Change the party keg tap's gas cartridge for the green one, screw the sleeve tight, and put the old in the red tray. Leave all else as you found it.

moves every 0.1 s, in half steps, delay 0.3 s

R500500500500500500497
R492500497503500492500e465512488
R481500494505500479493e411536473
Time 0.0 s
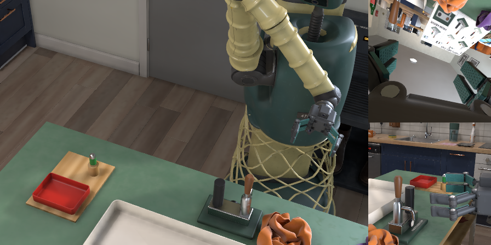C541 R608810579467506406594512468112e549719659

R462500487511502463500e375550477
R449498483514506453495e359554499
R447494484516508447500e360556514
R445494483518512442495e364562523
R441494480520516441500
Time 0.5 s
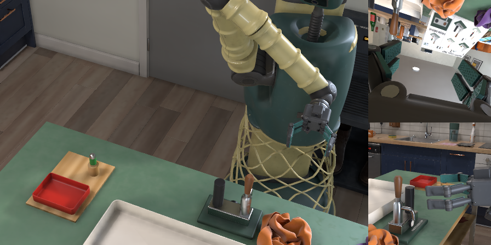C541 R602810577468519407594495466102e533726656

R441496480522518445495
R444494481521522447500
R444494481522526449495
R442494482523528451500
R442494482523530453496
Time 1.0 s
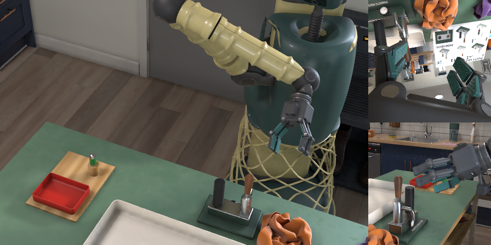C541 R587809572474551418574455449088e497743662

R442494482524534454500
R444494481526536458495
R444494481528540462500
R442494482529542463495
R442494482529544468500
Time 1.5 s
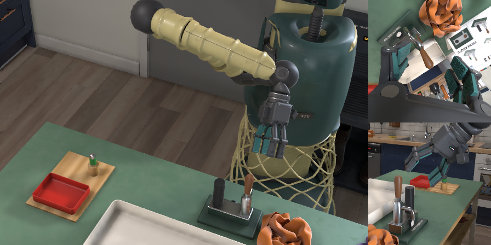C541 R570807567483577439530445422076e480757667

R440492483530544471495
R442494482530546476500
R442498482532548480496e501510479
R445504483531546482500
R446512482531544487500
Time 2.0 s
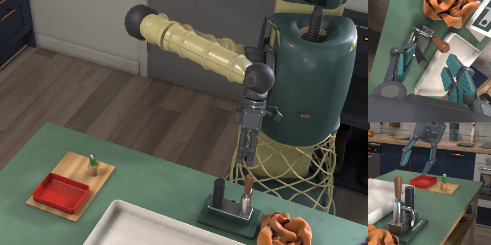C541 R553805563492595469478468408063e475763667

R458516487525536492500
R473516491518526496500
R485510496511516499500
R495504498504506500497
hold
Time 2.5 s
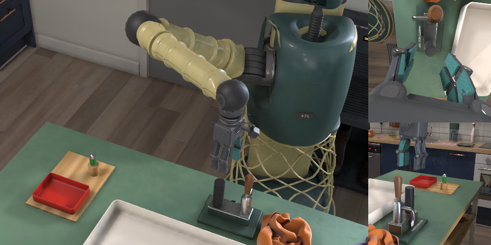C541 R540808558500600497441497420058e476765661

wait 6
R503498501
hold
hold
R500504500500500500495
R500522500
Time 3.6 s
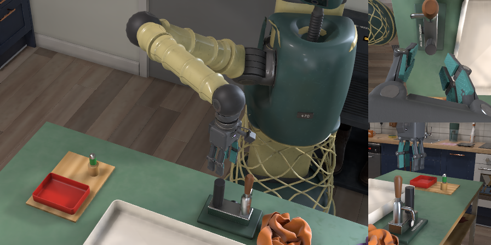C541 R538809558500600500437500422055e477765660

R499544498
R496566497498500501500
R496580497e480532496
R498574501e481534494
R500560500e487524495
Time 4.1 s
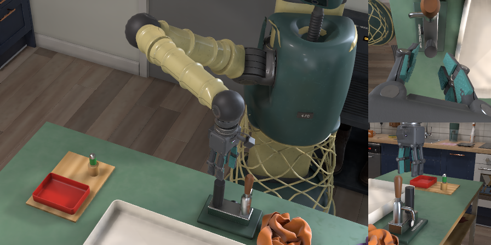C541 R538816558500600500437500422050e476766660

R503540501
R501524502
hold
R500502500
R503498501500500500460
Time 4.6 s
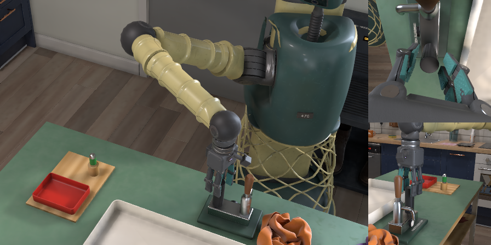C541 R538833557500600500437500422050e472773658

R503498501500500500460
R500500500500500500460
R500500500500500500470
hold
hold
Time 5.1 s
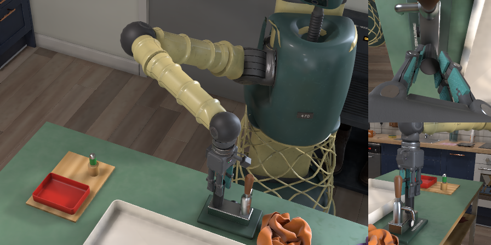C541 R538833558500600500437500422029e472774658

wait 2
R500500500500472500500
R500500500500440500500
R500500500500416500500
R500500500499402498500
R500500500499396498500e487530493
R501500502497396499500
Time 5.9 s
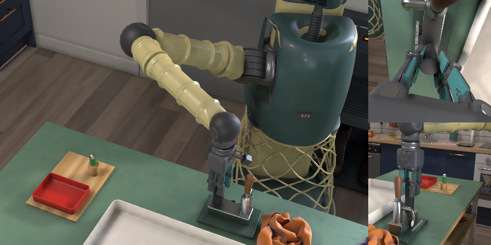C541 R538833557500600500455500411029e471775658

R501500502497396499500
R501500502499394498500
R501500502499396498500e488528495
R501500502497400499500
R499500503497402499500
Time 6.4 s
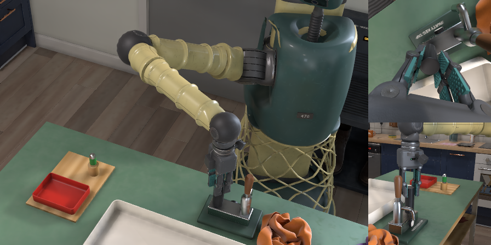C541 R538833557500600500549500413029e469781656

R499500503499400498500
R499500503499400498500e489526496
R499500503499400498500
R499500503499400498500
R499500503499400498500
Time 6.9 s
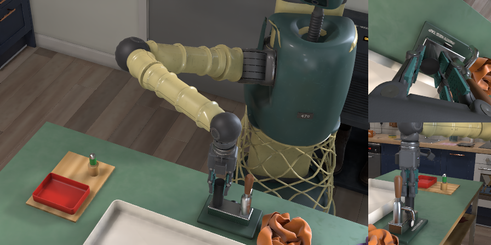C541 R538833557500600500600500491029e467786654

R497500504499400498500
R497500504499400498500
R496500502499400498500e492524497
R496500502499402498500
R496500502499400498500
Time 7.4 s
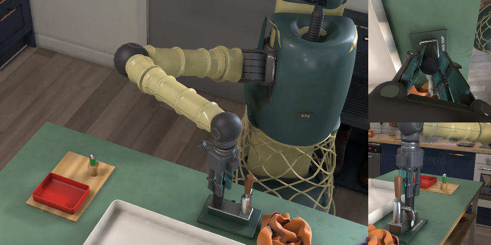C541 R538833557499600499565501576029e466791652

R496500502499400498500
R496500502499402498500
R496500502499400498500e496520496
R497500499499400498500
R497500499499400498500
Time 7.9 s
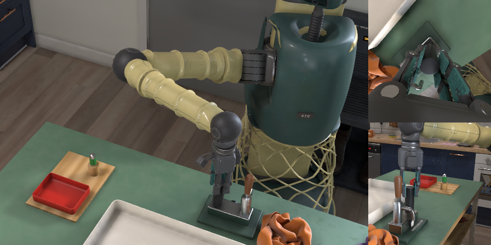C541 R538833557500600499475501597029e465795651

R497500499499402498500
R497500499499402498500
R497500499499400498500e496520496
R497500499499402498500
R497500499499412498500
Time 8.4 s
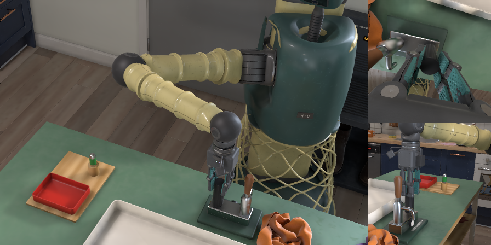C541 R538833558500600499406500535029e464799650

R500500500500428500500
R500500500500456500500
R500500500499484498500
hold
hold
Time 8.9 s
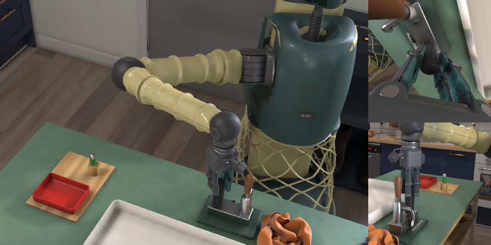C541 R538833558500600499412500452029e464802649

R500500500500500500519
hold
hold
hold
R502498499500508500500
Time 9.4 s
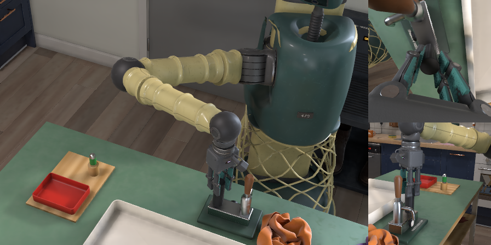C541 R538833558500600499416500445032e464802649

R502498499500534500500
R503500501500560500500
R503500501500582500500e501496502
R501498502500596500500
R500500500502602499500
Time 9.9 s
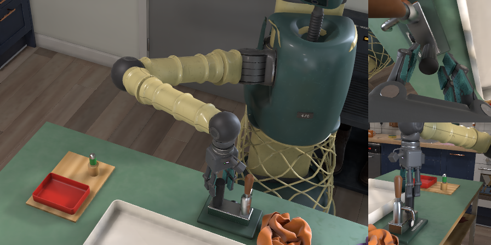C541 R537833557500600499408500462048e464802649

R501498502502602499500
R503498501500602500500
R502498499500602500500e502490504
R500500500500600500500
R500500500500602500500
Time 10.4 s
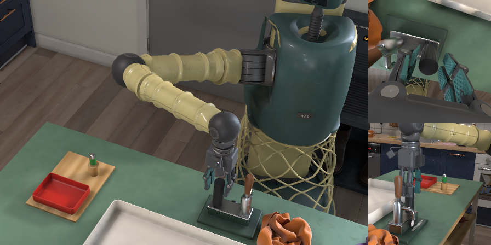C541 R537833558501600500414501551048e464799650

R503498501500602500500
R503498501502602499500e502490504
R500500500502600499500
R500500500500600500500
R501498502500602500500
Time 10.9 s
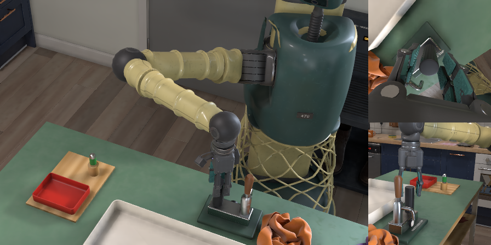C541 R538833557500600499495501600048e465795652

R503498501500602500500
R502498499500602500500e504488503
R500498500500602500500
R501500502502602499500
R503498501502602499500
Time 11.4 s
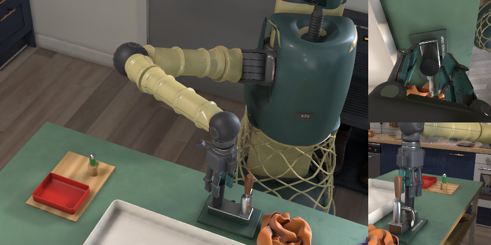C541 R538833557500600499580500561048e466791653

R502498499500602500500e504484504
R500500500500602500500
R501500502500602500500
R503498501502600499500
R502498499502596499500e506484504
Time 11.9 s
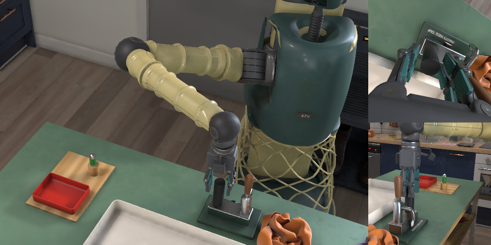C541 R537833557500600499595499467048e467786655

R500498500501578502500
R500500500501552502460
R503498501500526500460
R503500501500506500460
R500500500500500500466
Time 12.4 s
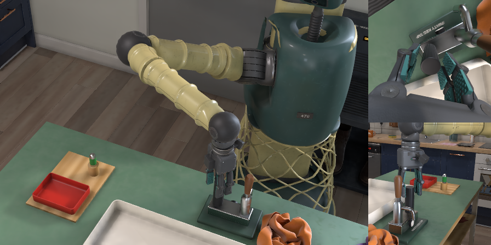C541 R537833557500600500538499408048e469781656

hold
hold
R501500502500492500500
R501500502500470500500
R501500502500444500500
R501500502498420501500
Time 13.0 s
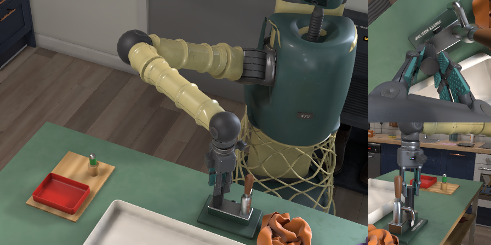C541 R538833557500600499532499405029e469780656

R501500502498406501500e490526494
R499500503498400501500
R499500503497398499500
R499502503497398499500
R499502503497398499500
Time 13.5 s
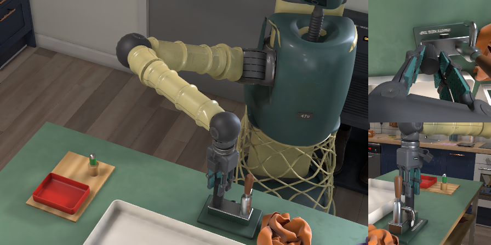C541 R538833557500600500578500438029e468784655

R499502503499398498500
R499502503499398498500e491526495
R499502503499398498500
R499502503499398498500
R498502501499398498500
